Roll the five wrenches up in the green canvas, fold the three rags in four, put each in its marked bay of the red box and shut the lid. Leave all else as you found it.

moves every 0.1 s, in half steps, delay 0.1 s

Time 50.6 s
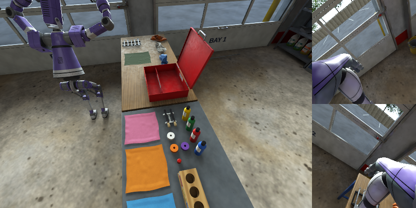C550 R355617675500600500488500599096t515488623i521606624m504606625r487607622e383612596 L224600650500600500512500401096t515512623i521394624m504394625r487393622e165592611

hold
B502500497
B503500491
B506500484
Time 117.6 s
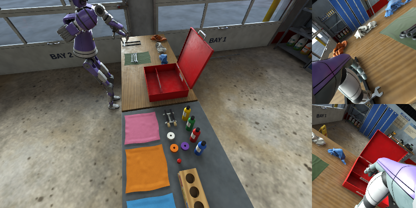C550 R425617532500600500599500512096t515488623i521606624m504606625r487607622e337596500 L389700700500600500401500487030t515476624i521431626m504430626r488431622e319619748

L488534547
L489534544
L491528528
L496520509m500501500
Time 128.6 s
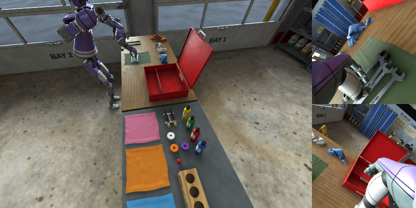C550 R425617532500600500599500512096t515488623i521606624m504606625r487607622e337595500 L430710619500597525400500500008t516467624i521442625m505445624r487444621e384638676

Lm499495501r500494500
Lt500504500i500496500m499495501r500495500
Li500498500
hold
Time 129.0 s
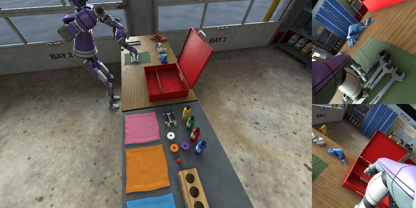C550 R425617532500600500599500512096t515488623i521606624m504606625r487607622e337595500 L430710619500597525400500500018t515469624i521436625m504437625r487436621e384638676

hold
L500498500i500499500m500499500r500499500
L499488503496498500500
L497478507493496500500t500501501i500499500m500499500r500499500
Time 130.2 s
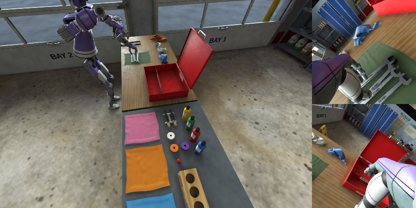C550 R425617532500600500599500512096t515488623i521606624m504606625r487607622e337595500 L429702621500599515400500495026t515474625i521433625m504433625r487432621e384636684

R488564554500498500500t500505501m500498500r500494500 L481490526496496500500t500501500
R485576565t500518504i500490503m500494501 L477488532495494499500i500499500r500499500e493492539
R485574565500498500500t500503500i500495500m500496500 L476488531495494499500t500502500i500499500m500499500r500499500e492490537
R486576562t500503500i500497500m500496500r500495500 L477488528496496500500t500501500e490494538
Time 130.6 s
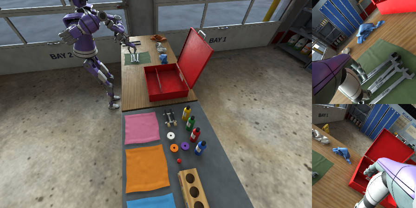C550 R422630543500600500599500513087t515499626i521599626m504602626r488601622e338601499 L425700627500599512400501491027t515474625i521432626m504432625r487431621e383635690

R486576562500496500500i500499499m500494500r500495500 L476490531494496501500t500501500i500499500m500499500r500499500e490498538
R487574564t500502499i500497498m500496500r500495500 L479490531494494501500
R487574564t500505500m500494500r500495500 L479488531496494500500t500501500i500499500m500499500r500499500
R488572561t500508500i500498498m500491500r500495500 L478488530496496500500i500499500r500499500
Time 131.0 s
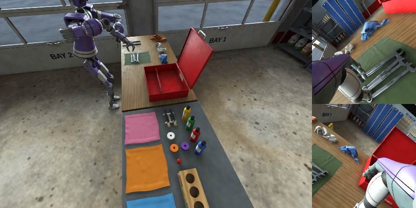C550 R419647557500600499599500515080t515499625i521592627m504596626r488595622e340597500 L420697633499600507401500488029t515475625i521431626m504431625r487430621e380634698

R486576562502498499500t500506500i500494499m500494500r500493500 L475488529495496499500t500502500i500499500m500499500r500499500
R487574564502496499500t500508500i500496500m500495500 L477488528495496499500i500499500m500499500r500499500
R487574564t500504500i500495500m500493500r500493500 L478488530496496500500i500499500m500499500r500499500
R487574564500498500500i500495500m500495500 L478488530494494501500m500499500
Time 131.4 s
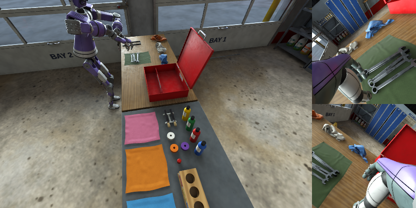C550 R416663571500600500599500517065t515508625i521587626m504588626r488588622e351587506 L414694639500600503401501485032t515477624i521430626m504430625r487429621e377634707

R489574560500498500500t500505500i500493500m500495500r500495500 L479490527e484490531
R491568550t500502500i500496500m500495500r500495500 L479500515498498501500e490494518
R493556535t500504500i500495500m500495500r500495500 L480510502
R495554526502500499500t500503500i500495500m500494500r500495500 L479516496
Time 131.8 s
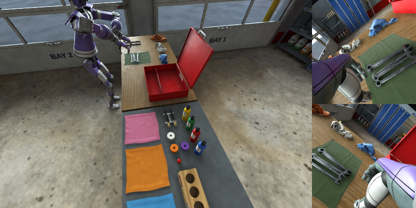C550 R413679583499600499598501518054t515512625i521581626m504581626r488581622e369588516 L410694643500600500402500482033t515477624i521429626m504429625r487429621e373632713

R498552527t500506500i500495500m500494500r500495500 L481512495
R496552528t500504500i500495500r500495500 L482514497
R494554529t500504500i500495500m500495500r500495500 L480516498
R496554528t500505500 L479514496
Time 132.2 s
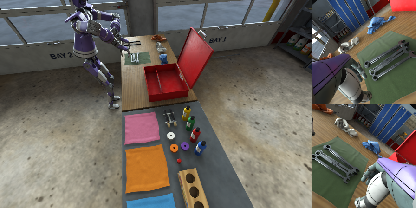C550 R412691589500600500598500518042t515517625i521574626m504574626r488575622e379596523 L406697643500600501402500482033t515477624i521429626m504429625r487429621e372635712

R495550526 L481512495
R498530515t500508498i500495499m500497499 L489508497
Rt500502500i500499500m500500499
R500500500i500501500m500501500
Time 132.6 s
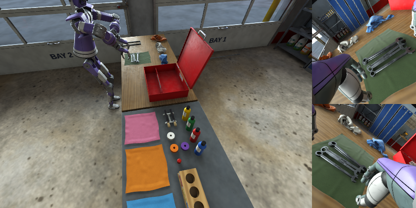C550 R411699593500600500598500518031t515524624i521569625m504570625r488572622e386603530 L402699642500600501402500482033t515477624i521429626m504429625r487429621e372638712

hold
R500498496t500499500 L502500499t500502500i500498500m500498500r500498500
R504492476e487482487 L510496494t500504500i500496500m500497500r500496500
R509486457e477468477 L519492489499500498500t500502500i500498500m500498500r500498500
R509484450e468470466 L522490487t500505500i500495500m500495500r500495500
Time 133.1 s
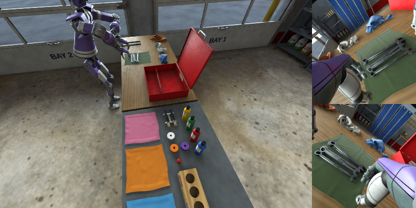C550 R411698591500600500598500518034t515522625i521571625m504571625r488572622e384602528 L403699642500600500402500482037t515479624i521427626m504427625r487427622e372637711

R508484448e462476460 L522492487t500502500i500498500m500498500r500498500
R508482448 L522492487t500507500i500494500m500493500r500494500
R508482448 L523490488t500502500i500499500m500499500r500499500
R508484448 L523490488t500506500i500494500m500494500r500494500e509486488
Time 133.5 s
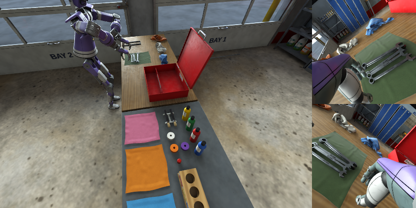C550 R414694580500600500598500518034t515522625i521571625m504571625r488572622e376596520 L408697638500600500402500482045t515483625i521423626m504423626r487422622e374637708

R509484453 L521494485t501502500i500498500m500499500r500498500e511488487
R506490468 L527502479497502499500t501507500i500493500m500493500r500493500
R501498483 L533514473t500502500i500498500m500498500r500498500
R504498491 L534514470500504500500t500506500i500494500m500494500r500494500
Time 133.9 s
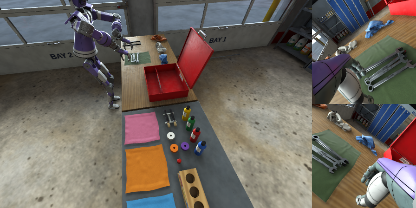C550 R415692570500600500598500518034t515522625i521571625m504571625r488572622e368594514 L414696635500600499402500483055t515488625i521418626m504418626r487417622e377635705

R501500490 L534516468502504499500t500502500i500498500m500498500r500498500
R501500490 L534516468501504497500t500507500i500493500m500493500r500493500
R502500492 L534514470t500503500i500498500m500497500r500498500
R502500492 L534514470499502498500t500507500i500493500m501493500r500493500
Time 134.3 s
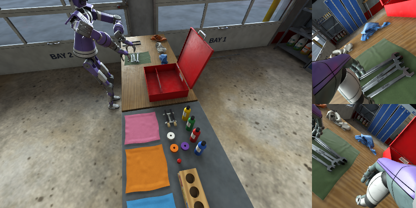C550 R416691568500600500598500518034t515522625i521571625m504571625r488572622e366594512 L421699628500600500401500485066t515493625i521412626m503412626r487412622e379637697

R502500492 L534514470499504498500t500504500i500497500m501497500r500497500e512500465
R501500490 L535514469t500508500i500492500m500492500r500492500
R501500490 L532514471499502498500t500511499i500489499m500489500r500489500
L517518482499502498500t500511498i500489498m500488499
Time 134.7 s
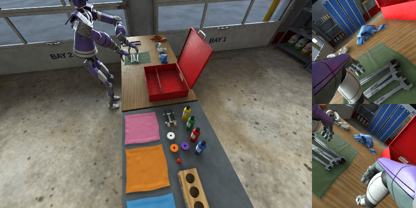C550 R416691566500600500598500518034t515522625i521571625m504571625r488572622e365594511 L429702622501600500401501487080t515501625i521405626m504406626r487405622e382638689

L506518494r500492500
L500518500m500497500
L500518500
L500520500t500501500
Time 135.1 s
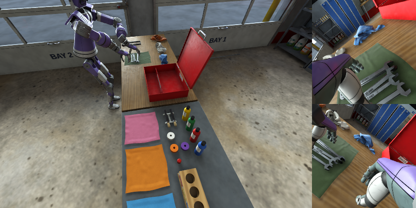C550 R416691566500600500598500518034t515522625i521571625m504571625r488572622e364594511 L432706619502600500401502488096t515511623i521395624m504394625r487393622e382640686

L501520502
L501520502
L500516500
L500510500
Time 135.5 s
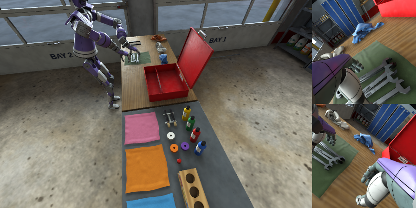C550 R416691566500600500598500518034t515522625i521571625m504571625r488572622e364594511 L432711619502600500401502488096t515512623i521395624m504394626r487393622e381642686

hold
hold
L500500500
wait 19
L500504500
L500508500
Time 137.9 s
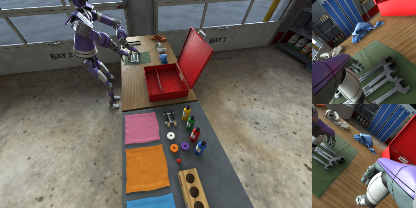C550 R416691566500600500598500518034t515522625i521571625m504571625r488572622e364594511 L432712619502600499401502488096t515512623i521395624m504394626r487393622e380643685

L500508500
L500508500503500501500
L500510500
L500508500
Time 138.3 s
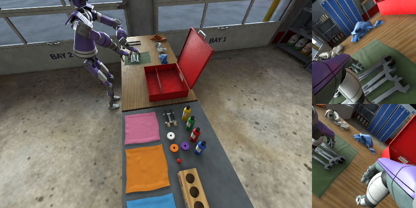C550 R416691566500600500598500518034t515522625i521571625m504571625r488572622e364594511 L432714619502600500401502488096t515512623i521395624m504394626r487393622e380644685

L500504500
hold
Lt500498501i500502501m500502500r501503500
Lm500503500
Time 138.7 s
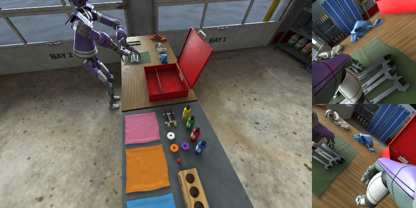C550 R416691566500600500598500518034t515522625i521571625m504571625r488572622e364594511 L432715619502600501401502488096t515512623i521395624m504394626r487393622e380644684

Lt500496501i500504501
L497500499t500498501i500505501m500501500r500506500e503494501
Lt500492502i500508501m500503500r500509500
Lt500490502i500508501m500504500
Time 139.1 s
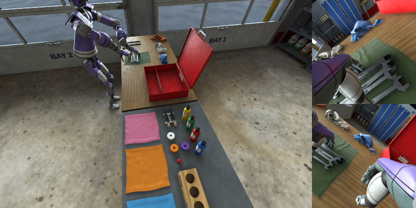C550 R416691566500600500598500518034t515522625i521571625m504571625r488572622e364594511 L432715619502600501401502488096t515510624i521400626m504396625r488399622e380644684

Lt500492502
L500502500t501490502i500504500m500503500r500502500
Lt501491502i500504500m500503500
Lt501495501i500501500m500502500r500502500
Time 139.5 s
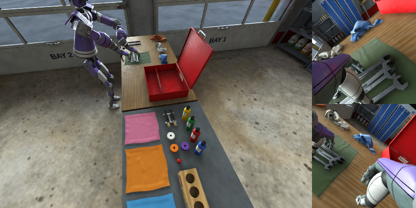C550 R416691566500600500598500518034t515522625i521571625m504571625r488572622e364594511 L431714619501600500401501488084t514503626i521407626m504400625r488405622e380644684

L500504500t501493501i500504500m500502500r500502500
L498504501t501492501m500502500
hold
Lt500492500i500504500m500502500r500502500
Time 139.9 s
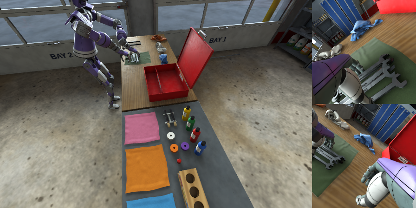C550 R416691566500600500598500518034t515522625i521571625m504571625r488572622e364594511 L431714619501600500401501488078t515500626i521409626m504403625r488407622e380644684

Lt500508498i500497499m500502500r500498500
Lt500503499i500501500r500503500
Lt500497500i500504500m500503500r500505500
L497502499t501489501i500507500m500504500
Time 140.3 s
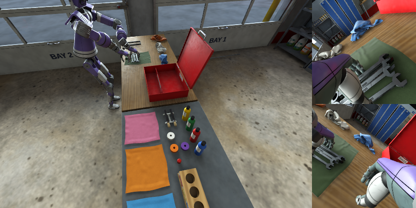C550 R416691566500600500598500518034t515522625i521571625m504571625r488572622e364594511 L431715619501600500401501488080t515502625i521410626m504405625r488409622e380644684

Li500506500
Lt501490501i500506500m500504500r499502500
L498504501t501491500i500505500m500503500r499503500
Li500505500m500503500
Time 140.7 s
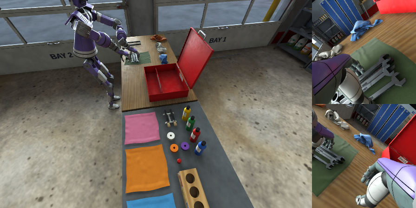C550 R416691566500600500598500518034t515522625i521571625m504571625r488572622e364594511 L431714619501600500401501488070t515497626i521414626m504410625r487413622e380644684

Lt501492500i500505500m500502500r500503500
Lt500502499i500495500m500499500r500498500
L500500500500500500500t500502499i500494500r500494500
Li499493500
